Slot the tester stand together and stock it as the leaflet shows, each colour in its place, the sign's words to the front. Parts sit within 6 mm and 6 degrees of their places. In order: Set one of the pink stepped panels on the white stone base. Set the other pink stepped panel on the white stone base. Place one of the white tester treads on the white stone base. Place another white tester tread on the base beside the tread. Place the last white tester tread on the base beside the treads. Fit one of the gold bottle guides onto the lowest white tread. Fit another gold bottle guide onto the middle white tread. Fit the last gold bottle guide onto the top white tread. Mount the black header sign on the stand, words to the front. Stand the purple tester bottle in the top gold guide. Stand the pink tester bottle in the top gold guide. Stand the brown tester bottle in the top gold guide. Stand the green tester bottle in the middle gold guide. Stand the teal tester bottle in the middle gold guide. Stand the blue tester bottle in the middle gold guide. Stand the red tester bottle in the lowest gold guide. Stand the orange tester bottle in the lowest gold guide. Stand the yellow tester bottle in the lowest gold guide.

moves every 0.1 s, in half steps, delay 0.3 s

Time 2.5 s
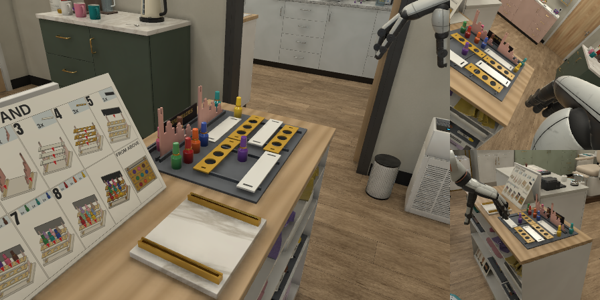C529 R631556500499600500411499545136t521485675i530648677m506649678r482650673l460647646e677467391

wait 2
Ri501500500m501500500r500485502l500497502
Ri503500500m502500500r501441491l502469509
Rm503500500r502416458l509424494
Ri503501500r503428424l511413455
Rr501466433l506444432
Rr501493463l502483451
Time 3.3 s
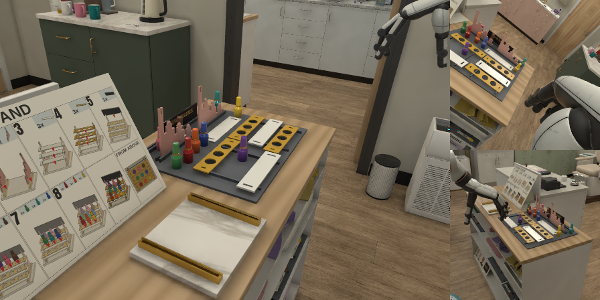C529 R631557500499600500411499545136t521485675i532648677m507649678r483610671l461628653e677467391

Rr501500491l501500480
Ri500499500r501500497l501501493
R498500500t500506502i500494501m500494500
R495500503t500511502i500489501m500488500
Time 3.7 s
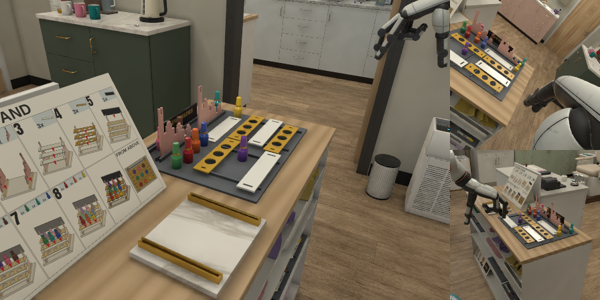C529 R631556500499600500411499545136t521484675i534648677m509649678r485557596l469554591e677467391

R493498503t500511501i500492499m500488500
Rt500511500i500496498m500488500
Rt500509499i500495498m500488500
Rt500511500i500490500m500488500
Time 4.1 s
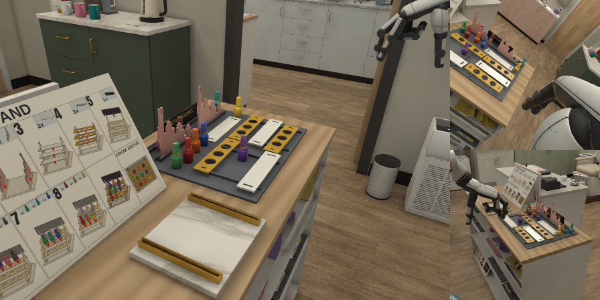C529 R631557501499600500411499545125t522492677i534637680m509641678r486557594l470555585e677467392

Rt500512500i500488500m500488500
Rt500512500i500487500m500488500
Rt500511500i500488500m500488500
Rt500510500i500488500m500488500 B504504500
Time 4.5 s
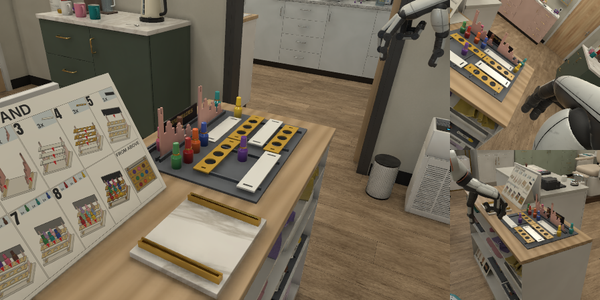C529 R630556501499600500411499545100t522505677i533628678m509626678r486557594l470555585e677467392

Rt500510500i500488500m500488500 B513512500
R496500497t500510500i500488500m500488500 B523521501
Rt500509500i500488500m500488500 B531529501
Rt500510500i500488500m500488500 B538535501
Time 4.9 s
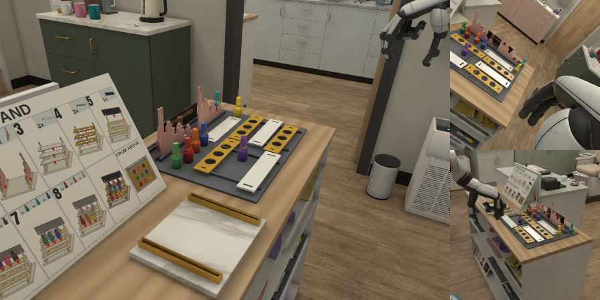C529 R629556500499600500411499545071t522519677i533612678m509611678r486557594l470555585e676467391

Rt500510500i500488500m500488500 B542540501
Rt500510500i500488500m500489500 B543541501
Rt500511500i500495500m500495500 B542540501
Rt500511500i500495500m500496500 B539536501
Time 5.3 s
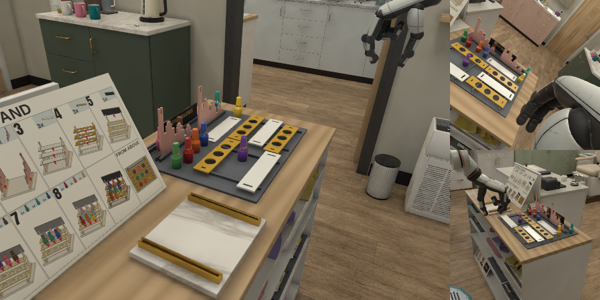C529 R609556494499600500411499545044t522530677i533597678m509595678r486557594l470555585e659467386

Rt500504499i500497499m500497499l500501499 B533530501
Rt499500500i500499500m500499500 B525523501
Rt500503500i500499500 B515514500
Rt501511498i499496499m500496499r500501498l501500499
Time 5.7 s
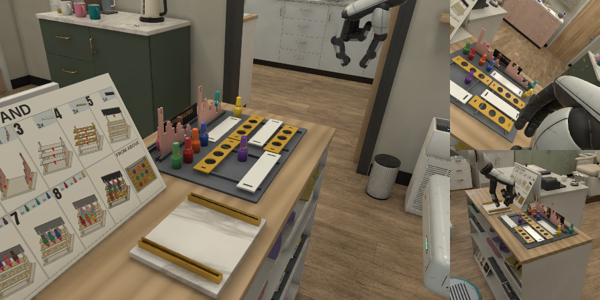C529 R585556487500600500410499544023t522543677i534588678m508587678r486557594l470555585e635467379

Rt500503500i500499500m501500500r500501500l501500500
Rr500500501
Rt499497501r500500501
Rm500501500
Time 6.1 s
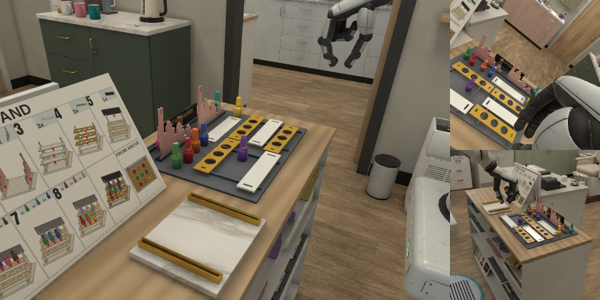C529 R578556485500600501410500544014t522549676i533584677m509584677r486557593l470556584e626467376

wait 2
R500502500
R500510500e500512500
R500526498e500528500
R500542498e500540500
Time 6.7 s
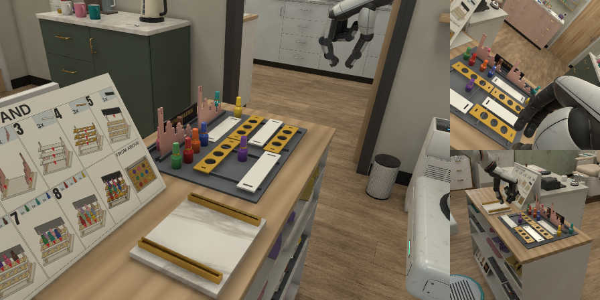C529 R578556485499600500410499544018t521547677i533586678m509586678r486557594l470556584e626467376

R500552498e500542502
R500548500e500542502
R500542500e500542500
R500538500e500542500
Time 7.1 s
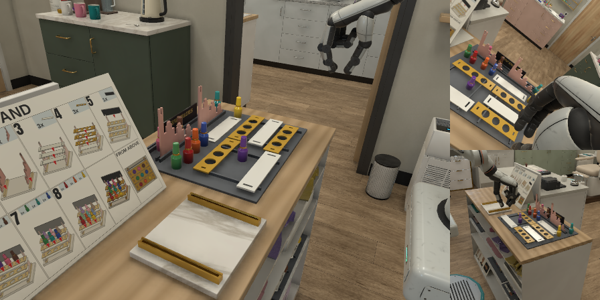C529 R578562485499600500410499544018t521547677i533586678m509586678r486557594l470556584e626473376

R500540498e500542500
R500538498e500542498
R500526498e501540496
hold
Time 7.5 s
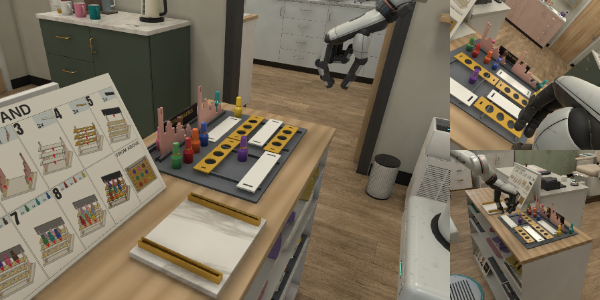C529 R578572485499600500410499544018t521547677i533586678m509586678r486557594l470556584e626482377

hold
hold
R500502500
hold
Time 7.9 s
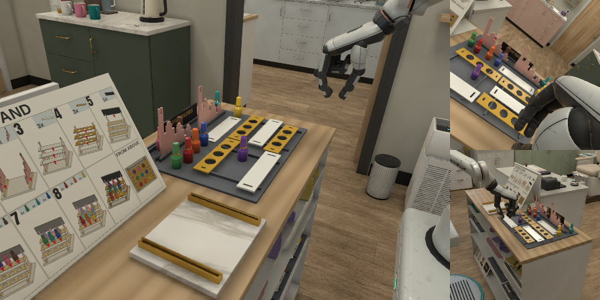C529 R578578485499600500410499544018t521547677i533586678m509586678r486557594l470556584e626489376

R492500498
R464500495
R435502490
R415502488
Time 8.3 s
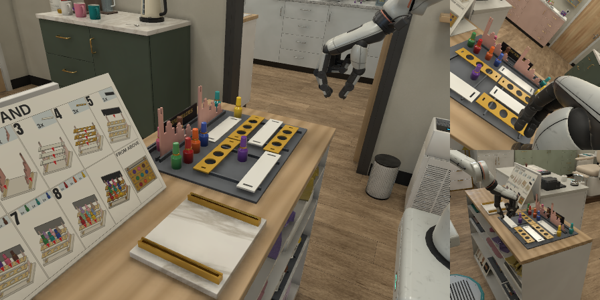C529 R578578485499600500410499544018t521547677i533586678m509586678r486557594l470556584e626489376

R402500488
R397500486
R395502486
R395502486
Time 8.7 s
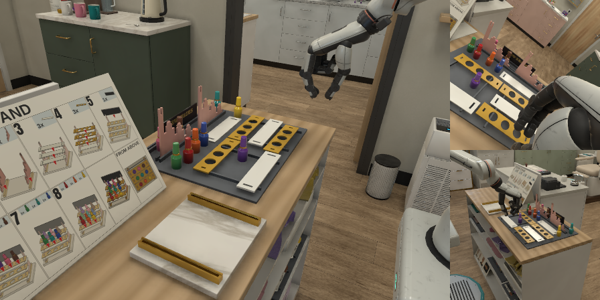C529 R566579483500600500410500544018t521547677i533586678m509586678r486557594l470556584e626489378

R399500485
R397500484
R397500486
R397502486502500502500
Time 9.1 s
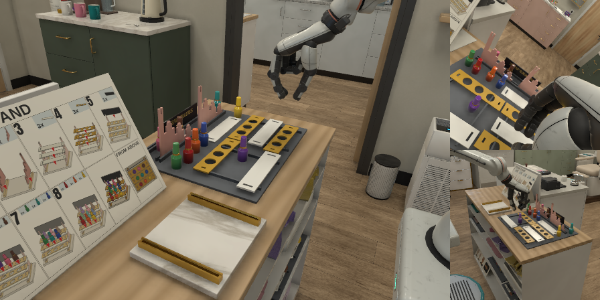C529 R543579480501600499410501544018t521547677i533586678m509586678r486557594l470556584e622489383

R399502487
R395500484
R395500486
R397500486
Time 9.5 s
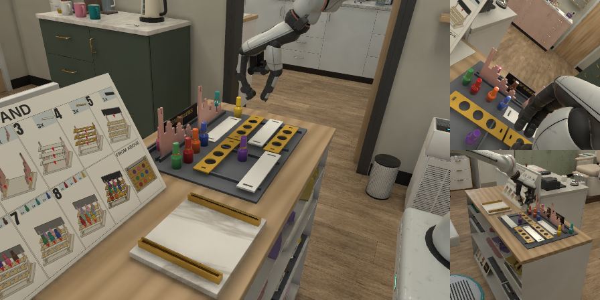C529 R521579477501600499410501544018t521547677i533586678m509586678r486557594l470556584e615491390

R397500486
R397500484
R399502485
R401500487
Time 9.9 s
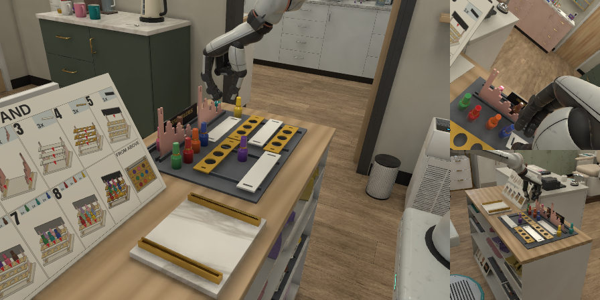C529 R498580474501600499410501544018t521547677i533586678m509586678r486557594l470556584e604494397

R406504488
R429516489
R455524492
R480516498
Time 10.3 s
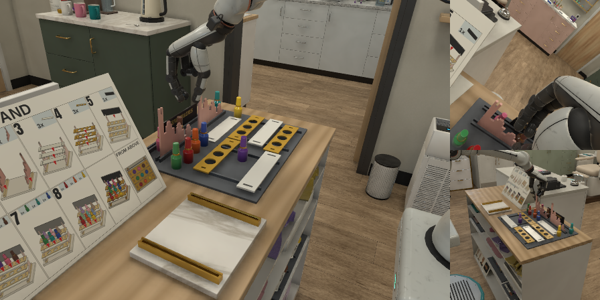C529 R475580471501600499410501544018t521547677i533586678m509586678r486557594l470556584e590501403

hold
R502498500502502502500
hold
hold
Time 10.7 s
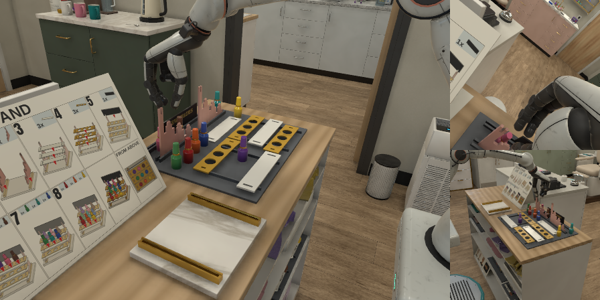C529 R463584469501600499410501544018t521547677i533586678m509586678r486557594l470556584e582506405

hold
hold
R504496501
hold
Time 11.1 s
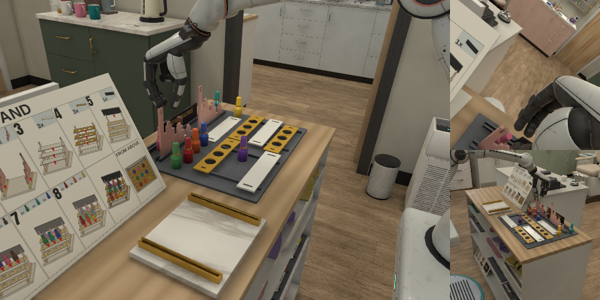C529 R463584469500600500411500545018t521547677i533586678m509586678r486557594l470556584e582506405

hold
R502500498
R503512496
R501524494500500502500
R501534494
R503536496
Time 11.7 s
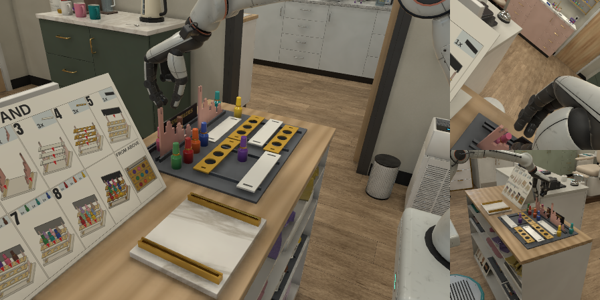C529 R464584470500600500411500545018t521547677i533586678m509586678r486557594l470556584e582505405

R503536496
R502538498
R502536500
R502532500
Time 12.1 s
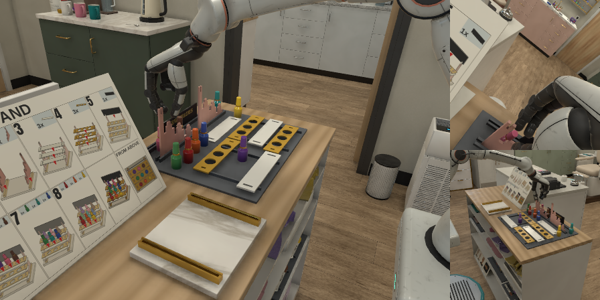C529 R463591469499600500411499545018t521547677i533586678m509586678r486557594l470556584e582506405

R502516498
R502504498
hold
Rt500503500i500498500m500498500
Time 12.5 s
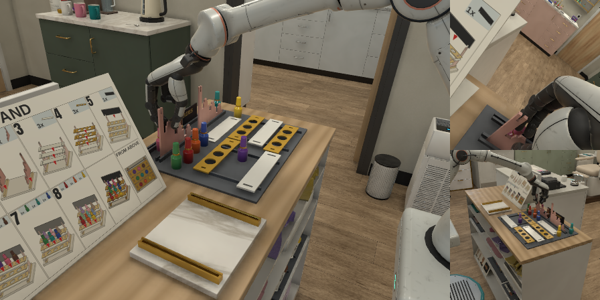C529 R463599469499600500411499545018t521547677i533586678m509586678r486557594l470556584e580507406

Rt500505500i500495500m500495500
hold
Rt500504500i500495500m500495500
Rt500504500i500495500m500495500
Rt500504500i500495500m500495500
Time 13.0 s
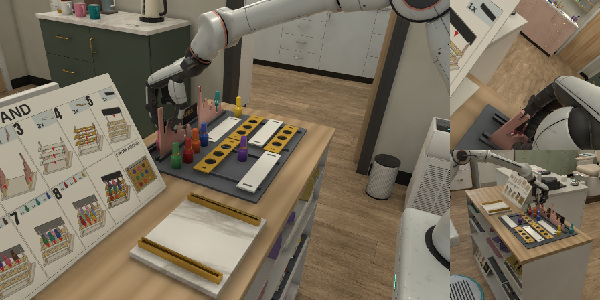C529 R463600469499600500411499545013t521549677i534584678m509584678r486557594l470556584e580507406

Rt500504500i500495500m500495500
Rt500503499i500498499m500498499
Rt501513495i499495497m499495497r500500497l500500498
Rt502522491i498491496m499491495r500500496l501500496
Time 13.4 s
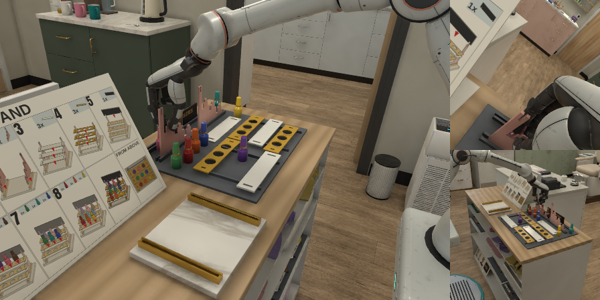C529 R463600468499600500411499545003t522554677i534578678m509578678r486557594l470556584e580507406

Rt503524491i497489496m499490495r500500496
Rm499489495r500500496l501501496
Ri497489496r500500496l501501496
Rr500501496
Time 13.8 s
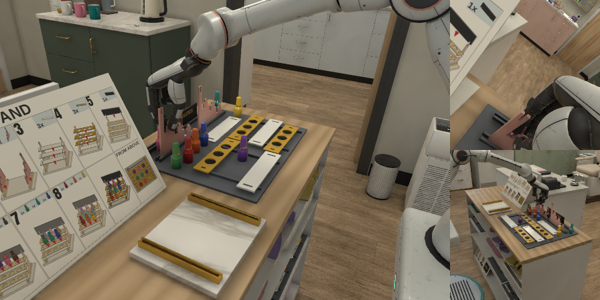C529 R463600469499600500411499545000t521556676i534577678m509577678r486557591l470556582e580507406

Rr500501496l500501497
R502492500r500501496l500501497
R502464498
R503434496r499501497l500501497
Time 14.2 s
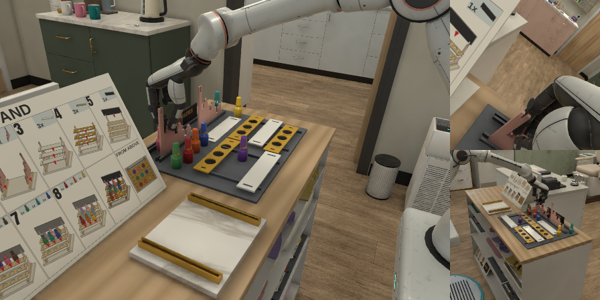C529 R463600468499600500411499545000t521556676i533576678m509577678r486557586l470557578e580507406

R505416485
R506414473500502500500r499502498
R508430461500510500500
R509454455500522498500
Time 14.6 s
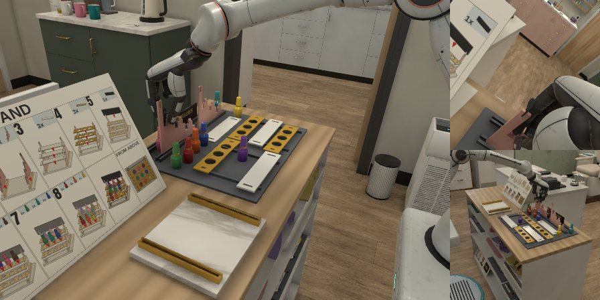C529 R464593468499600500411499545000t521556676i533577678m509576677r486558582l470558574e582506405

R510476453501532496500r500502498
R509488455503536496500
R508494451503536496500
R510498445503536496500
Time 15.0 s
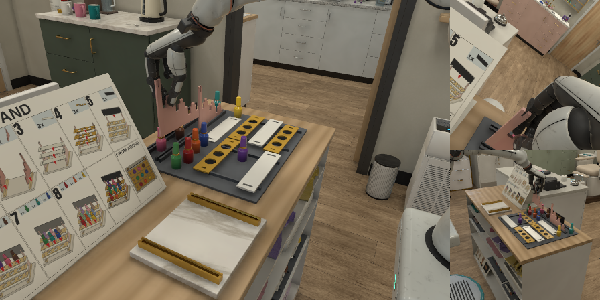C529 R465579461498600500415498553000t521556676i533577678m509576678r486560581l469559573e587501399

R513504439503536496500
R511506437503536496500
R512506433503536496500
R510508433501536496500
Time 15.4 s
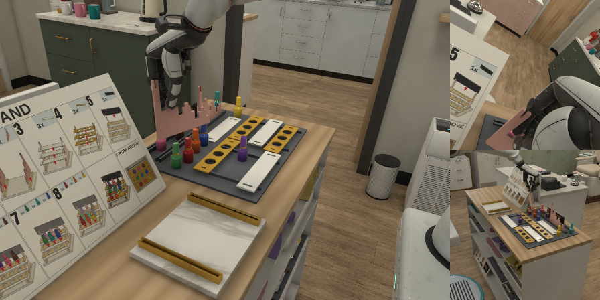C529 R467577450500600501433499574000t521556676i533577678m509576678r486561579l469559573e589498392

R510508433501536496500
R508510432501536496500
R507512428501536496500
R508514422501538496500
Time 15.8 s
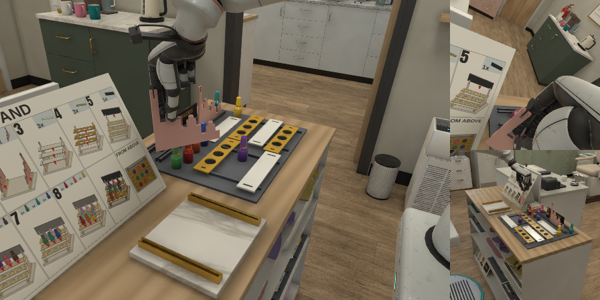C529 R470579436501600502456499590000t521556676i533577678m509576678r486561579l469559573e588498386

R505516417501536496500
R504518411501536496500
R503520411501536496500
R501520410499536496500
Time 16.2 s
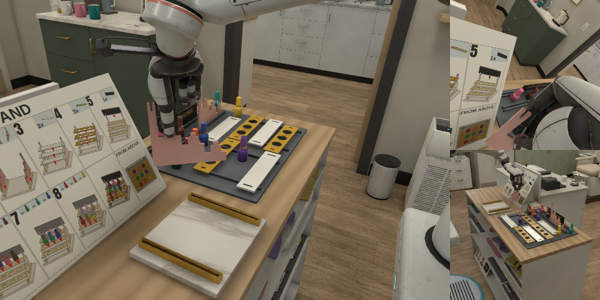C529 R471581420502600502483498598000t521556676i533577678m509576678r486561579l469559573e582500380

R501520408499536496500
R501522406499536496500
R499522408499536496500
R498522412498534498500
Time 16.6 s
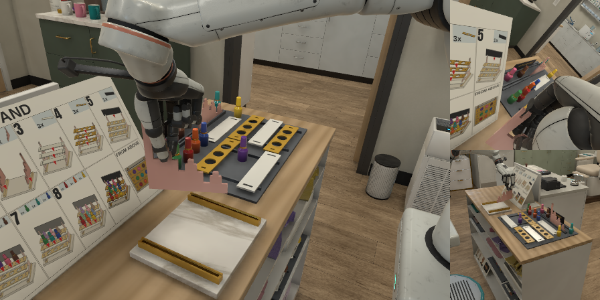C529 R472585400504600502510497599000t521556676i533577678m509576678r486561579l469559573e572507374

R500520422498530498500
R502514441498524498500
R503510466498514498500
hold
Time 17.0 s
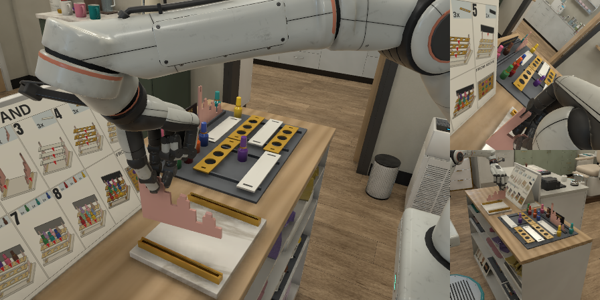C529 R471589380506600502537496593000t521556676i533577678m509576678r486561579l469559573e561518366

hold
R502498500
hold
hold
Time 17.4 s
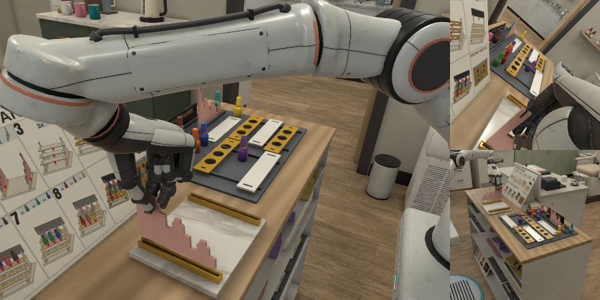C529 R471591372507600501547495588000t521556676i533577678m509576678r486561579l469559573e556524362

hold
hold
R504498503t502522492i497488495
R505498503
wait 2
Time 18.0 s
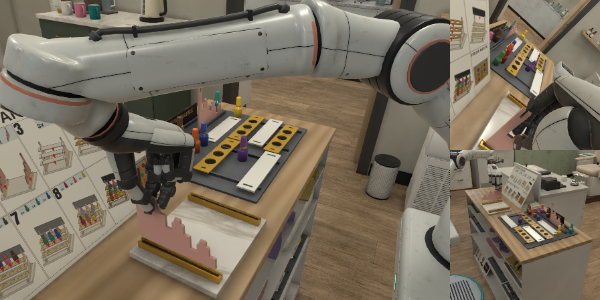C529 R471591372507600501547496588000t521556676i533577678m509576678r486561579l469559573e556525362

hold
R504500499500496498500
R505504497500492498500
R504504499
R504502501502498500500
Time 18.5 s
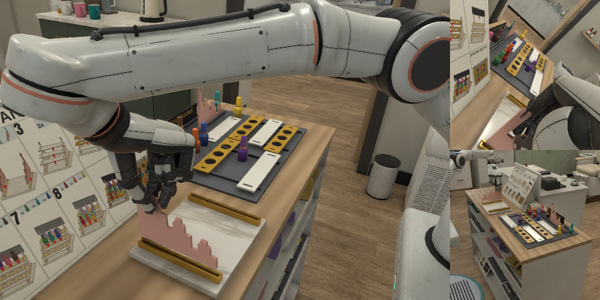C529 R472591372508600501547496588000t521556676i533577678m509576678r486561579l469559573e556524362

hold
R502500500
R502502500
R504506501
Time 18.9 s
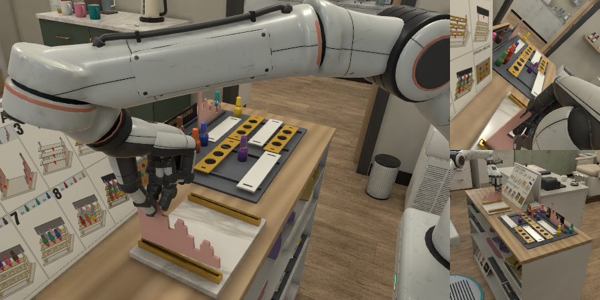C529 R472593371508600502544495590000t521556676i533577678m509576678r486561579l469559573e557524362

R504508501
R502510500
R502512502
R502510502
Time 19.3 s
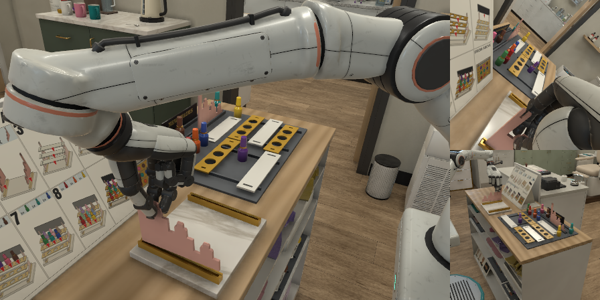C529 R472594371508600502544495590000t521556676i533577678m509576678r486561579l469559573e557524362

R502506502
R502502502500500502500
R504502501501500504500
R506502499503500507500
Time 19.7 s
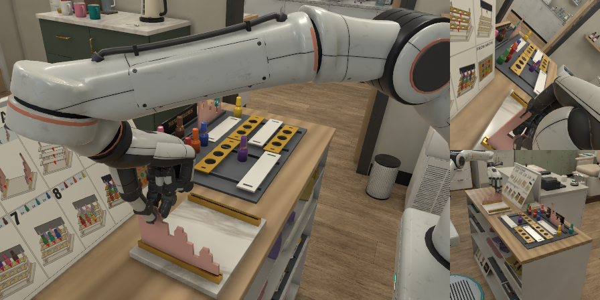C529 R472597372508600502544495590000t521556676i533577678m509576678r486561579l469559573e556525362

R509502498503500507500
R509502498503500505500
R507502497501500504500
R506502499501500504500
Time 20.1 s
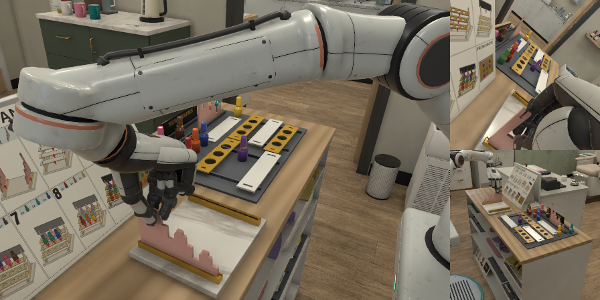C529 R472598372505600503544495590000t521556676i533577678m509576678r486561579l469559573e558523362

hold
hold
hold
Rt501511497i499494498m500495498
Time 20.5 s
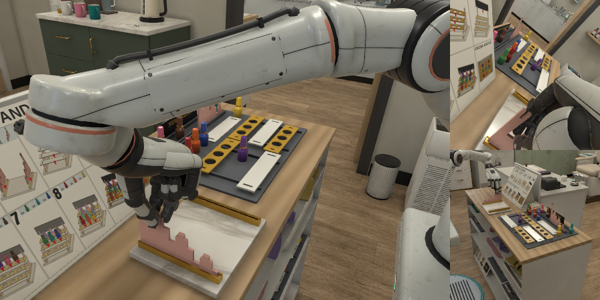C529 R473599371502600505544495590000t521556676i533577678m509576678r486561579l469559573e560520361

Rt501500500i500499500m500499500
Rt500499500i500501500m500501500
R502500500t500499500i500502500m500502500
Rt500499500i500502500m500503500
Rt500498500i500503500m500503500
Rt500494500i500506500m500506500r500498505l500500503
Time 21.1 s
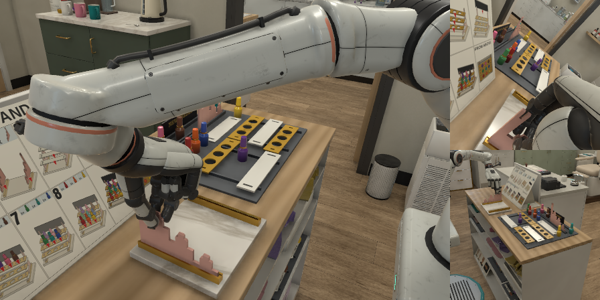C529 R473599371502600505544495590002t521554677i533578678m509578678r486561579l469559573e560520361

Rl500498505
Rr500497510l501496506
Rl501498507
R504480501r500500505
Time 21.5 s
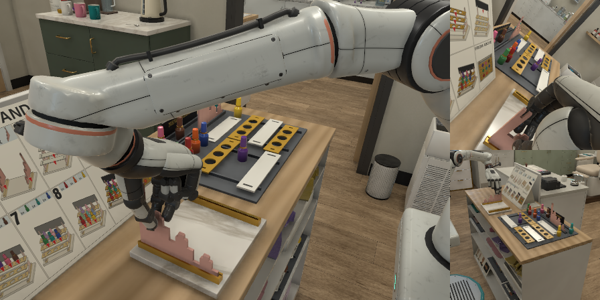C529 R472599371502600505544495590011t521550676i533583678m509583678r486560582l469559574e560520361

R504452501r500500503l501500505
R504426503t500499500i500501500m500501500r500500503
R503414507
R502414519m500501500r500499502l500500501
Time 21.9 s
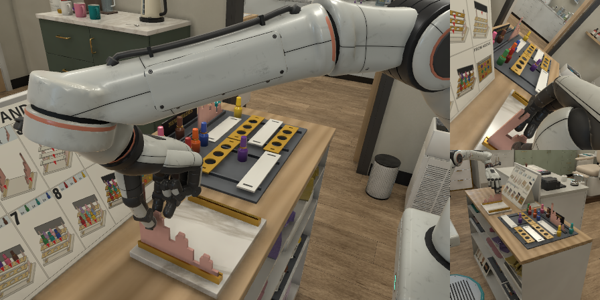C529 R473596371502600505544495590016t521548676i533585678m509585678r486558590l469556582e560520361

R503414533
R505424552500498500500
R507438571500492500500
R509458582500482498500
